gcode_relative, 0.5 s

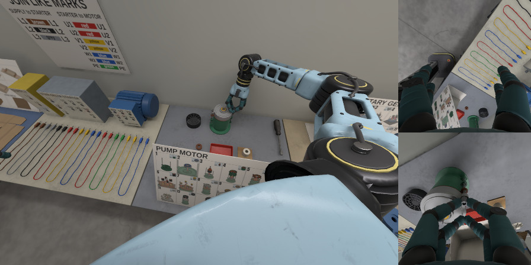R 470 -396 161, -14 20 -97, -83 -56 0, 5, tips 18 -11 131, 19 10 131, -19 5 131, -19 -6 130. L 399 383 354, 0 0 -100, 100 0 0, 112, tips 19 66 131, 19 -66 131, -19 -66 131, -19 66 131. Base. Head -26 57. Camera 116 -30 684, 48 -24 -84, -43 -90 0

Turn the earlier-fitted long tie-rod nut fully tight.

T1 G91 G1 X6.2 Y2.6 Z-1.3 A-0.2 B0.0 C-25.1 S0.0
T1 M100 (thumb) -0.2 15.3 -11.1
T1 M100 (index) 0.0 -21.3 -19.9
T1 M100 (middle) 0.0 -20.3 -20.3
T1 M100 (ring) 0.0 20.3 -20.0
